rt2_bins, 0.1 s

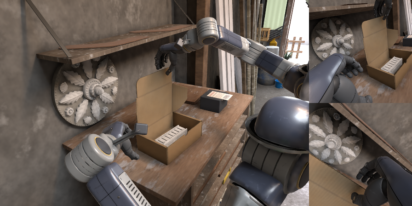R 580 -49 301, 37 0 -93, 93 0 37, 31, tips 15 24 124, 21 70 126, 4 70 125, -13 71 122, -27 72 109. L 435 273 179, 6 -57 -82, -81 45 -38, 56, tips 15 -11 125, 21 -82 125, 4 -82 125, -13 -83 122, -27 -85 109. Base. Camera 18 609 559, 62 -66 -42, -74 -67 -6

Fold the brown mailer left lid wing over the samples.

0 130 127 118 128 124 128 171 128 128 128 128 128 128 128 128 128 128 128 128 128 128 128 128 128 128 128 128 128 106 128 128 128 128 128 128 128 128 128 128 128 128 128 128 128 128 128 128
